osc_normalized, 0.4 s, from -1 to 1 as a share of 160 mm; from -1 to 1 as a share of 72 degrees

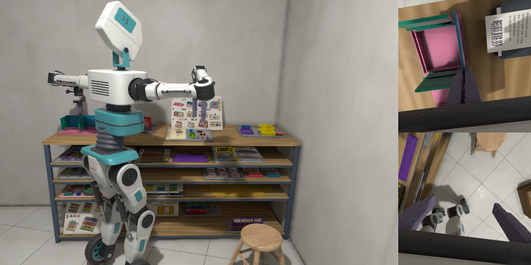R 348 -330 239, 0 0 -100, -48 -88 0, 128. L 174 712 107, 2 -1 -100, 72 69 1, 3. Base. Camera -847 -1344 565, 74 62 -26, 65 -76 2

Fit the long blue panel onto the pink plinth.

[0.000, 0.000, 0.000, 0.000, 0.000, 0.000, -1.00, 0.007, -0.008, -0.022, 0.005, 0.008, 0.000, 0.59, 0.000, 0.000, 0.000]
